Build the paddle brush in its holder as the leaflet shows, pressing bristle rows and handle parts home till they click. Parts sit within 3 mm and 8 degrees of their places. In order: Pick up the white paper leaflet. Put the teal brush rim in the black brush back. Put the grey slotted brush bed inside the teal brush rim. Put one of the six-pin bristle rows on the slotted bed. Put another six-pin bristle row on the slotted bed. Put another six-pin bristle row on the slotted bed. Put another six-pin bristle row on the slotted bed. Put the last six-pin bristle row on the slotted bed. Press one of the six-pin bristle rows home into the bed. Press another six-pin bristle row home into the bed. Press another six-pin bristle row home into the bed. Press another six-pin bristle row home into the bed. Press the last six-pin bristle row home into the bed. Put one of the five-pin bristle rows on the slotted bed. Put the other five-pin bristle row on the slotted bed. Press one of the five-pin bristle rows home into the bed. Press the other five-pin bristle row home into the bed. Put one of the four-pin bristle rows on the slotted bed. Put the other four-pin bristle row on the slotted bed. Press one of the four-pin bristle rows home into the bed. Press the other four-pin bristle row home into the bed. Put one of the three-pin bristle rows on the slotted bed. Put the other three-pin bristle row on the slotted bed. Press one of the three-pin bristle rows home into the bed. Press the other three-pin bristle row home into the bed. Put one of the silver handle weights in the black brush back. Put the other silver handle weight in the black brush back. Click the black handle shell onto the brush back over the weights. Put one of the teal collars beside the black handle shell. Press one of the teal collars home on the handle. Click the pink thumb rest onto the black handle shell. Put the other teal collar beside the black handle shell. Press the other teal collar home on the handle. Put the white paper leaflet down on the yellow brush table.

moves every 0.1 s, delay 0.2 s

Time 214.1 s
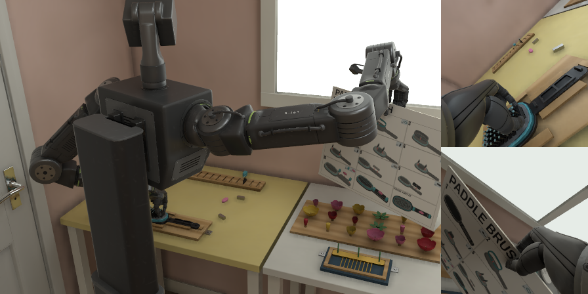C524 R614622578500600500567500574000t512530605i516542605m504541603r489538602l477541592e568595494 L437731627502600504462504407010t512476604i513444606m505462552r491464547l482465543e360660583

L499502500
L499500500500500500500t503487496
hold
hold
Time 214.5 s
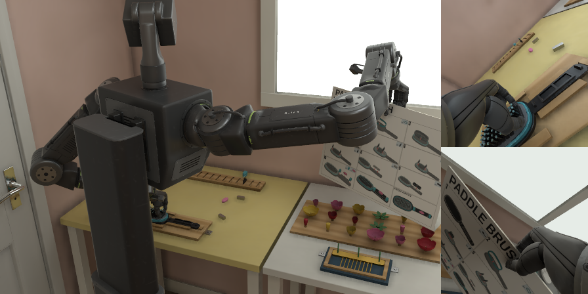C524 R614622578500600500567500574000t512530605i516542605m504541603r489538602l477541592e568595494 L438732627502600505462505407010t512476604i513444606m505462552r491464547l482465543e360661582

hold
hold
hold
Lt501488497i502513496
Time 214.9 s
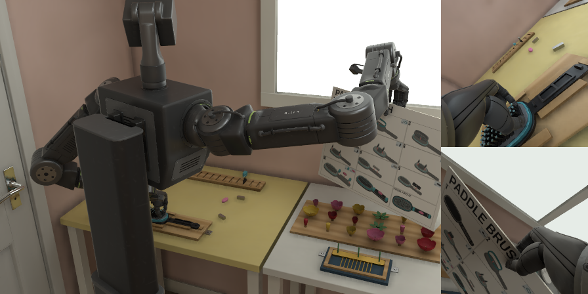C524 R614622578500600500567500574000t512530605i516542605m504541603r489538602l477541592e568595494 L438732627502600504463505407010t513476604i513444606m505462552r491464547l482465543e360661582

Lt501494498i501506498
Lt500501500i500499500
hold
Lt500502500i500499500
